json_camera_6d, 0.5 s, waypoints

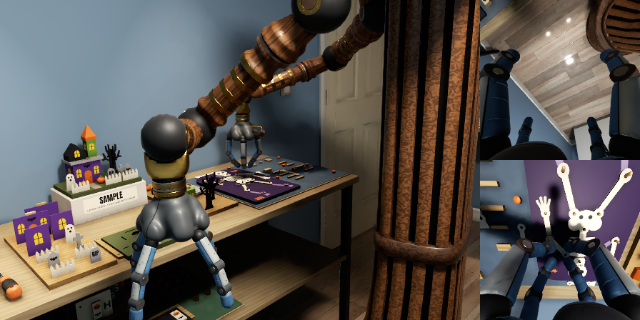R 17 15 1806, 3 96 26, -100 2 4, 29, tips 0 -24 179, 24 0 179, 0 24 179, -24 0 179. L -117 234 818, 4 97 26, 53 -24 81, 195, tips 0 110 179, 110 0 179, 0 -110 179, -110 0 179. Base. Camera 559, -4 -97 -26
{"right": {"position": [0.017, 0.015, 1.806], "rotation": [-0.035, 0.264, -0.964, -0.999, 0.022, 0.043], "gripper": 0.029, "thumb": [0.000, -0.024, 0.179], "index": [0.024, 0.000, 0.179], "middle": [0.000, 0.024, 0.179], "ring": [-0.024, 0.000, 0.179]}, "left": {"position": [-0.117, 0.234, 0.818], "rotation": [-0.845, -0.101, 0.524, 0.532, -0.242, 0.811], "gripper": 0.195, "thumb": [0.000, 0.110, 0.179], "index": [0.110, 0.000, 0.179], "middle": [0.000, -0.110, 0.179], "ring": [-0.110, 0.000, 0.179]}, "base": [0.000, 0.000, 0.000]}

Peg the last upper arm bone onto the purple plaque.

{"right": {"position": [0.097, 0.015, 1.868], "rotation": [-0.085, 0.264, -0.961, -0.995, 0.020, 0.093], "gripper": 0.029, "thumb": [0.000, -0.024, 0.178], "index": [0.025, 0.000, 0.179], "middle": [0.000, 0.024, 0.179], "ring": [-0.025, 0.000, 0.179]}, "left": {"position": [-0.117, 0.234, 0.818], "rotation": [-0.845, -0.101, 0.524, 0.532, -0.241, 0.812], "gripper": 0.195, "thumb": [0.000, 0.110, 0.179], "index": [0.110, 0.000, 0.179], "middle": [0.000, -0.110, 0.179], "ring": [-0.110, 0.000, 0.179]}, "base": [0.000, 0.000, 0.000]}
